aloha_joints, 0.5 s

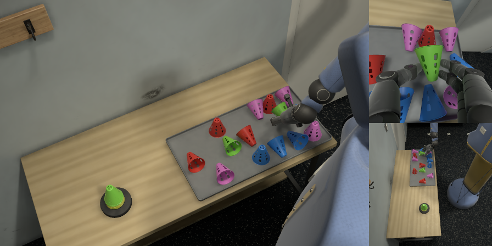R joints 60 80 -122 122 -6 -64 -143, 448 -592 90, 42 -41 -81, -58 -81 11, 39, tips 0 -31 176, 15 31 178, -15 29 178. Torso joints 892. Base. Camera 55 487 1570, 39 -45 -80, -82 -57 -8
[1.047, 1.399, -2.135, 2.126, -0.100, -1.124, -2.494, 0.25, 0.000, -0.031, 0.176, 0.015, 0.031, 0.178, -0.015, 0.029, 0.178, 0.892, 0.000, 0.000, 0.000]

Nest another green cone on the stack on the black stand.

[1.072, 1.446, -2.091, 2.177, -0.219, -1.130, -2.440, 0.16, 0.000, -0.023, 0.174, 0.015, 0.025, 0.177, -0.015, 0.023, 0.177, 0.892, 0.000, 0.000, 0.000]
